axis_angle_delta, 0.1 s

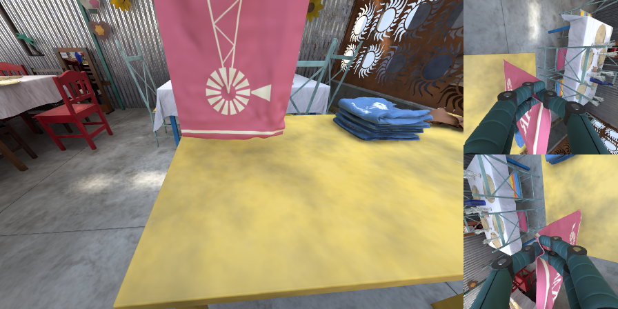R 571 -117 1264, 59 2 -81, -81 -1 -59, 0, tips 0 -6 145, 12 5 147, -12 1 147. L 569 130 1257, 58 1 -81, 81 0 58, 0, tips 0 1 145, 12 -1 147, -12 -5 147. Base. Head 0 35. Camera 196 0 1058, 82 0 -57, 0 -100 0

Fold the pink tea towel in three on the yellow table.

right position: -0.4 0.0 -1.4; rotation: 0.00 1.00 0.00 0.5; thumb: 0.0 2.5 -1.6; index: 0.0 -2.1 -1.1; middle: 0.0 -2.0 -1.2
left position: -0.4 0.0 -1.4; rotation: 0.00 1.00 0.00 0.5; thumb: 0.0 -2.5 -1.6; index: 0.0 2.0 -1.1; middle: 0.0 2.0 -1.1
base: 0.0 0.0 0.0
head: 0.0 -0.1
